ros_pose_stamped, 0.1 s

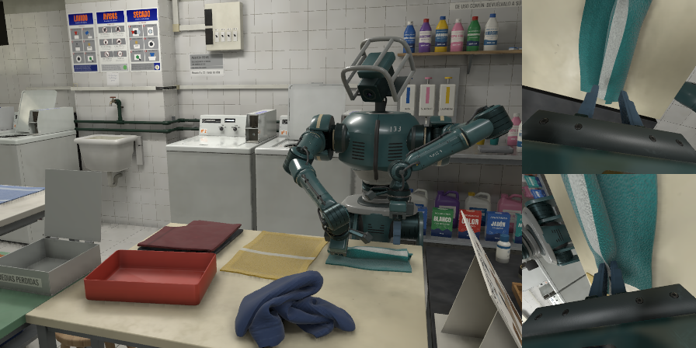R 445 -67 853, -69 2 -72, 72 0 -69, 8. L 422 90 896, 9 1 -100, -100 -1 -9, 37. Base. Camera 1801 116 1397, -93 -31 -22, -31 95 -2
right_pose: {position: {x: 0.4453, y: -0.0675, z: 0.8533}, orientation: {x: -0.660, y: -0.653, z: 0.257, w: 0.267}}
right_gripper: {position: 0.0081}
left_pose: {position: {x: 0.4223, y: 0.0898, z: 0.8963}, orientation: {x: -0.711, y: 0.701, z: -0.027, w: 0.034}}
left_gripper: {position: 0.0365}
base: {forward: 0.0000, left: 0.0000, turn_left: 0.000}

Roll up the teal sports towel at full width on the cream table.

right_pose: {position: {x: 0.4453, y: -0.0675, z: 0.8528}, orientation: {x: -0.660, y: -0.653, z: 0.258, w: 0.267}}
right_gripper: {position: 0.0053}
left_pose: {position: {x: 0.4090, y: 0.0898, z: 0.8910}, orientation: {x: -0.709, y: 0.698, z: -0.067, w: 0.071}}
left_gripper: {position: 0.0395}
base: {forward: -0.0002, left: 0.0000, turn_left: 0.000}
